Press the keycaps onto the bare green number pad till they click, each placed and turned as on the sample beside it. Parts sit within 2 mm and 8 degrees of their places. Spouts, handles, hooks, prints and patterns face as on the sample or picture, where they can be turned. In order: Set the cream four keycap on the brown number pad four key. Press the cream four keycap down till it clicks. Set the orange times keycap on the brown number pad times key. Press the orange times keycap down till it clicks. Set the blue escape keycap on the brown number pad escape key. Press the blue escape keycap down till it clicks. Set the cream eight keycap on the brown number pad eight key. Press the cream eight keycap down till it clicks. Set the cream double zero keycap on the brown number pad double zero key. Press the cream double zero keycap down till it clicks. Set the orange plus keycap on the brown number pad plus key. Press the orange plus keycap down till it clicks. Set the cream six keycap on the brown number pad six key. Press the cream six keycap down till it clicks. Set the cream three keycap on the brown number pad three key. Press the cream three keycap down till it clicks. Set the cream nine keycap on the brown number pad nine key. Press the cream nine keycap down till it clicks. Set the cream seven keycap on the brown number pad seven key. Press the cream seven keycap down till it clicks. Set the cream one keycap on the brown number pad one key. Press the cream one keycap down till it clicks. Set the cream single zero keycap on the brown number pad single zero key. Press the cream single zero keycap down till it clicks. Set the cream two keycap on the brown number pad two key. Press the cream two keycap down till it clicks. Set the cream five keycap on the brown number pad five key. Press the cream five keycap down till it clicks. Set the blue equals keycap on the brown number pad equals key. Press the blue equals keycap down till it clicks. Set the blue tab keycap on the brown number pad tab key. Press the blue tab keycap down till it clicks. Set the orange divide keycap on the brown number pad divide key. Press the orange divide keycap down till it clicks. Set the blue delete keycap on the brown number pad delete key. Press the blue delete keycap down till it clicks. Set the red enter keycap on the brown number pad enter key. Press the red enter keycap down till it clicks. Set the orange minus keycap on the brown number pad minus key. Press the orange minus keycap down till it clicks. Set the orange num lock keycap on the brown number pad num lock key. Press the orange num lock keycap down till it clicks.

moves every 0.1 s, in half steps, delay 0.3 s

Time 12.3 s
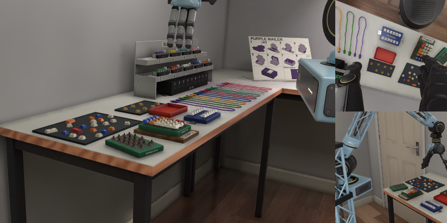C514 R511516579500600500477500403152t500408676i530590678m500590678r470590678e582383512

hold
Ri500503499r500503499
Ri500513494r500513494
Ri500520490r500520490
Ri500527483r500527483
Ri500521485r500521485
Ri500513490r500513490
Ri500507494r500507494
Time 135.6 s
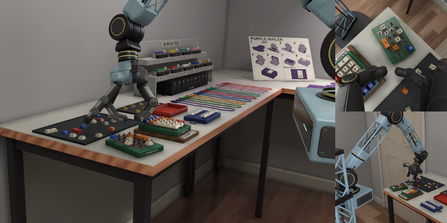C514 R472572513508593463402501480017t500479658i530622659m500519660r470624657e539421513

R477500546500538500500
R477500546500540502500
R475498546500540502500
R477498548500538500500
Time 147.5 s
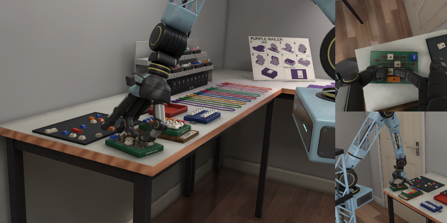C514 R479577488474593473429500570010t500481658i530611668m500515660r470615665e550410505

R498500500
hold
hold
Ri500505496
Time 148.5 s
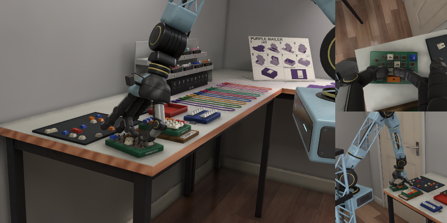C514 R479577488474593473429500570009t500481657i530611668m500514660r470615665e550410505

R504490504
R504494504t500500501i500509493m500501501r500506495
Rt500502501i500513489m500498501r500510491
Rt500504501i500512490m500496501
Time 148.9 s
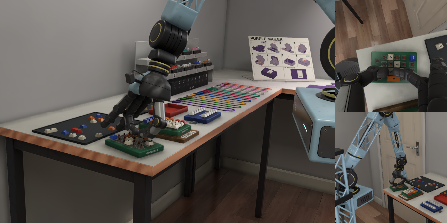C514 R479575489474593473429500570005t500483657i530611668m500512659r470615665e551408503

Rt500505500
R498502498t500505500m500496500
R496504498t500505500m500498500
R496508498t500501499i500502498m500497499r500504496
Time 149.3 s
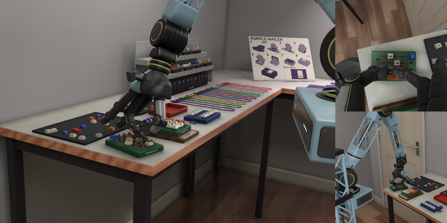C514 R480575489474593473429500570002t500485658i530619662m500510660r470619662e552408503

R498512498t500501499i500499501m500496498r500502499
R498514498i500497502m500495498r500499500
R500512500t500502499i500497502r500499501
R500512500i500498502m500496498r500496503
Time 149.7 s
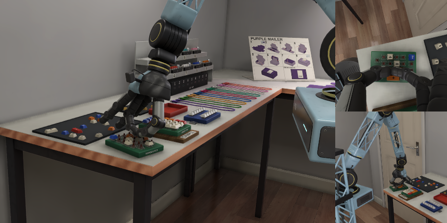C514 R479575489474593473429500570000t500489659i530622659m500509661r470620661e551409503

R500516500t500503498i500493505m500493496r500493505
R500518500t500504498i500492506m500492496r500493505
Ri500492506r500492505
Ri500492505r500492505
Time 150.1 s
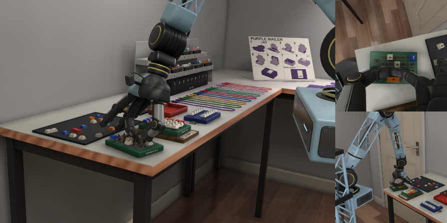C514 R479577488474593473429500570000t500489657i530618662m500507660r470617664e549410505

Ri500492505r500492505
R500512502t500504500r500492504
R500498502500498500500t500502501i500501500m500496499r500498501
R496480502500494500500t500496502i500511493m500504501r500511493
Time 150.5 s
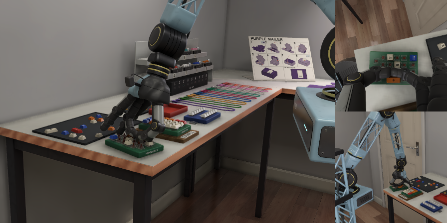C514 R479578488474593474429500570000t500489655i530609669m500507658r470608669e549410505

R488470503498484500500t500491502i500517487m500511501r500519487
R480472505498472500500t500491502i500514489m500512501r500518487
R475486510500464500500t500493501r500512491
R475498508500462500500i500505495m500504500
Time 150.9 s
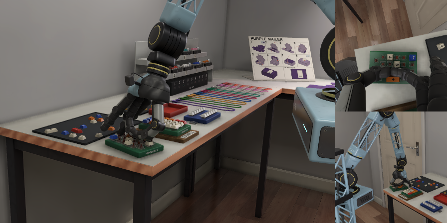C514 R478575489475593473427500568000t500487657i530612668m500509659r470609669e550409502

R474500506500462500500
R475502508500464500500t500499500i500502498
R475502510500464500500
R475500508500464500500
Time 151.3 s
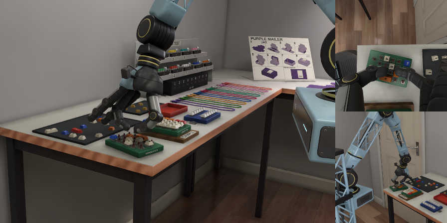C514 R474573490481593468414500551017t500479658i530623659m500519660r470625657e547410502

R475500508500462500500
R473500508500462500500
R475502508500464498500
R475502508500464498500
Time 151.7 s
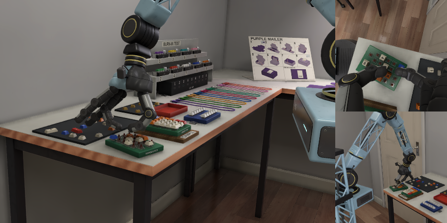C514 R469573491490593464404500527018t500478658i530625657m500519660r470625657e542414505

R474502506500464500500
R472500506500464500500
R475500508500464500500
R475500508500462500500
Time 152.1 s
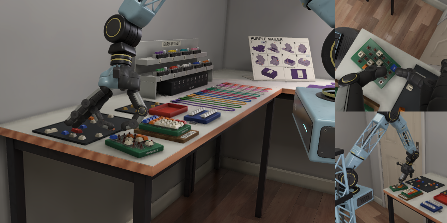C514 R464573493501593463400501500018t500478658i530625657m500519660r470625657e536420506

R475502508500462500500
R472500506500462500500
R474502506500464500500
R475500508500464500500
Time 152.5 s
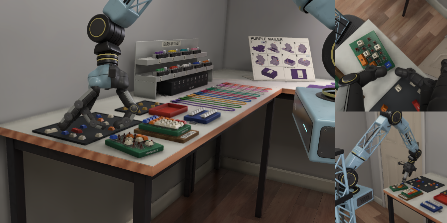C514 R458573495512593464405501470018t500478658i530625657m500519660r470625657e529426508

R475502508500464500500
R475502508502462500500
R477502508502462498500
R475500508500464498500
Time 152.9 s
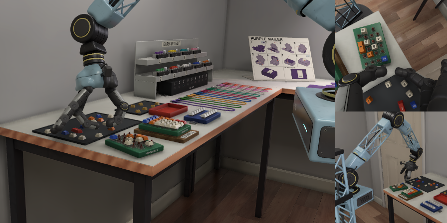C514 R454573496520593468414501449018t500478658i530625657m500519660r470625657e524431508

R472500506500464500500
R475500508500462500500
R474500506502462500500
R475504508502464500500
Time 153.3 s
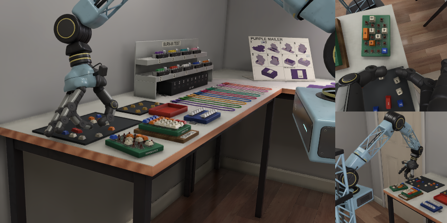C514 R449573498528593475431502428018t500478658i530625657m500519660r470625657e518436508

R477506508500466500500
R481510507500470500500
R486518505500480500500
R492522501502490500500
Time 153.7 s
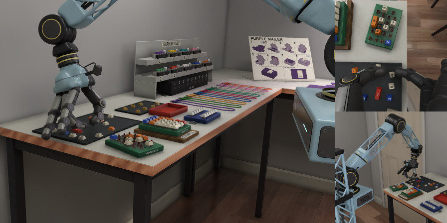C514 R443574500534593484455502411018t500478658i530625657m500519660r470625657e512443506

R498518500
hold
R502500500500500502500
hold
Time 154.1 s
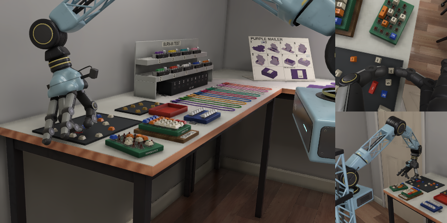C514 R440578501537592489467502406018t500478658i530625657m500519660r470625657e509446505

hold
R498500500
hold
R500500500
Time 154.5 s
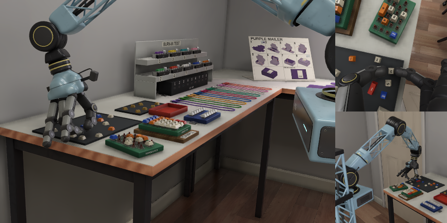C514 R441578501536593489467502406018t500478658i530625657m500519660r470625657e509446505

hold
R500508498
R496518498
R496522498
R498516498
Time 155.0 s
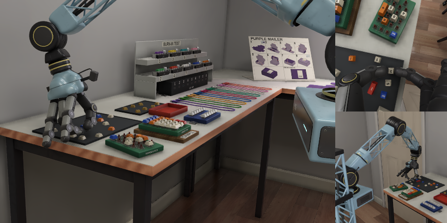C514 R440578501536593489467502406018t500478658i530625657m500519660r470625657e509446505

R502508502
R504504506
R505500510
R505500512
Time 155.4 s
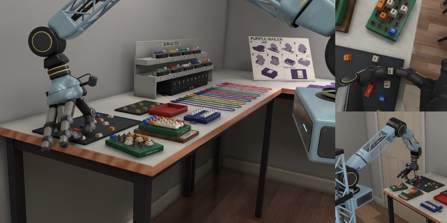C514 R440582500536593489467502406018t500478658i530625657m500519660r470625657e508449506

R503498512
R503500510
R502496504500496500500
R500490498500492500500
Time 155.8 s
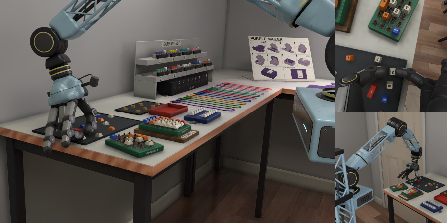C514 R441582503536593489466502406018t500478658i530625657m500519660r470625657e508448507

R500488496500492500500
R500490498
R500494500
hold
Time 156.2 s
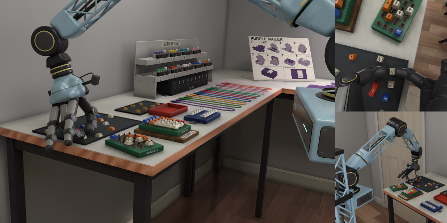C514 R441581503536593490470502405018t500478658i530625657m500519660r470625657e509448506

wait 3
R500502496
R500504494
R500514494
R500520498
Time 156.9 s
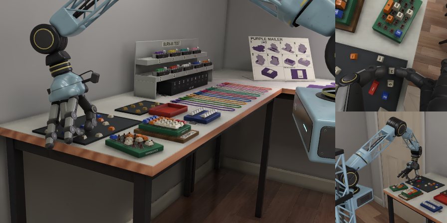C514 R441580503536593491471502404018t500478658i530625657m500519660r470625657e509447506

R500518498
R500510500
hold
Rm500500501
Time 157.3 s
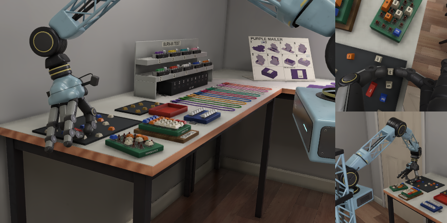C514 R441583502536593491471502404017t500479658i530625657m500519660r470625657e508449506

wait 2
R500504500496502500500t500503501m500498501
R500504500492502501500t500504501m500496501
Rm500496501
R500506500t500503500m500495500
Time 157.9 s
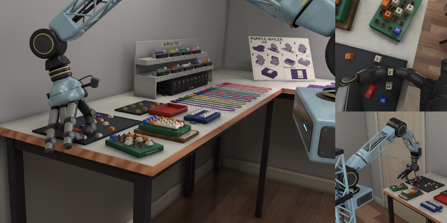C514 R440583502536593491471502404017t500479657i530625657m500519659r470625657e508449506

R500510498t500499500m500499499
R500516498i500495504m500498499r500497502
R500520498i500494505r500495504
R500524498t500500501i500494505r500495504
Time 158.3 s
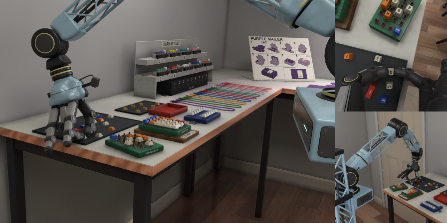C514 R440583502535593487470499405011t500482658i530625657m500516660r470625657e508449508

Ri500495504r500492506
Ri500494505r500492506
R500520500i500494504
R500518500
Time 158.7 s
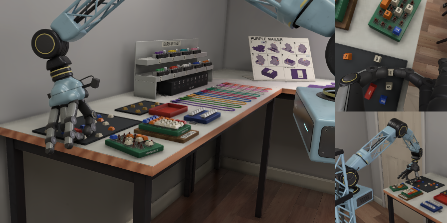C514 R440583502535593488470499405012t500481655i530619661m500516658r470620661e508450508

R500514500
R500512500
R500510500
R500508500
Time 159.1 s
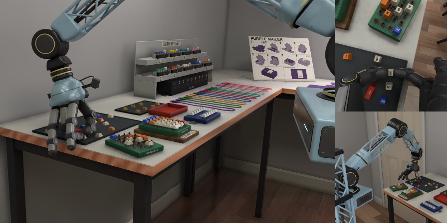C514 R441583502535593488470499405012t500481655i530612666m500516658r470613666e508450508

R500504500
R500502500
R500500500i500499501m500498500r500499501
R500498500
R500494500
R500490498t500501500m500497499
R500484498
